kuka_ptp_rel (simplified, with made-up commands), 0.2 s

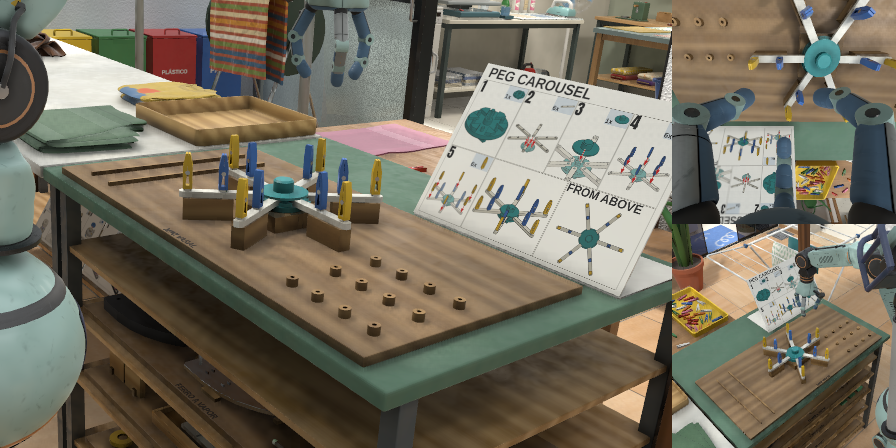R joints -6 17 88 -1 67 -54, 503 51 1111, 2 0 -100, 50 87 1, 67, tips 0 -41 147, 36 20 147, -36 21 147. Torso joints 285. Base. Camera -295 -907 1302, 62 71 -32, 77 -63 8

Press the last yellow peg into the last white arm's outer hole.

PTP_REL {A1 -0.02, A2 -0.17, A3 0.08, A4 0.00, A5 0.07, A6 0.02}
GRIP(67.0)
